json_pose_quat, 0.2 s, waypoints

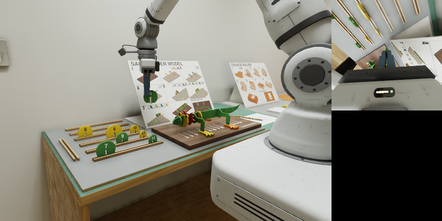R 579 71 163, 0 0 -100, 88 -48 0, 4. Base. Camera -97 521 293, 76 -61 -24, -62 -78 2
{"arm": {"position": [0.579, 0.071, 0.163], "rotation": [0.001, 0.860, 0.511, -0.001], "gripper": 0.004}, "base": [0.000, 0.000, 0.000]}

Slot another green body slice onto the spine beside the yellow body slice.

{"arm": {"position": [0.561, 0.045, 0.163], "rotation": [0.000, 0.899, 0.439, 0.000], "gripper": 0.000}}
